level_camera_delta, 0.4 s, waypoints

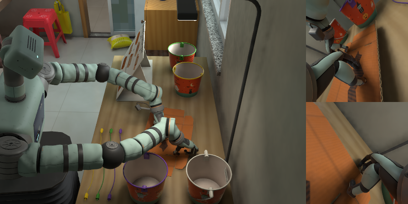R 135 1036 916, -9 100 -1, 99 9 5, 30, tips 12 10 91, 13 69 91, 5 37 63. L 30 1027 1029, 0 100 0, -46 0 89, 35, tips 12 -16 105, 19 -64 105, 3 -63 105. Base. Camera 1041, 0 63 78, 100 0 0

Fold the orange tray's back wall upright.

R489506502500501498499t501499500i500500500m500500500 L499506501499501500501t502501500i499500501m500499500 B500500500
